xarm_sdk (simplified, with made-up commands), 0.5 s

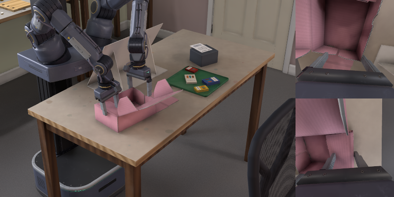R 508 -190 880, 1 13 -99, -6 -99 -13, 59. L 488 17 881, 7 0 -100, -100 -4 -7, 106. Base. Camera 1762 -1329 1897, -58 64 -50, 74 67 0
right.set_servo_cartesian([507.8, -189.8, 880.4, -172.5, -0.2, -3.6])
right.set_gripper_position(457)
left.set_servo_cartesian([488.1, 17.3, 880.7, -175.8, -0.1, -87.9])
left.set_gripper_position(821)
base.move(0.0, 0.0, 0.0)

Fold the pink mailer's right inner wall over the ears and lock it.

right.set_servo_cartesian([534.3, -192.7, 848.0, -180.3, -12.9, -3.8])
right.set_gripper_position(456)
left.set_servo_cartesian([486.1, 18.5, 871.9, -177.8, 0.0, -88.0])
left.set_gripper_position(818)
base.move(-0.1, 0.0, 0.0)
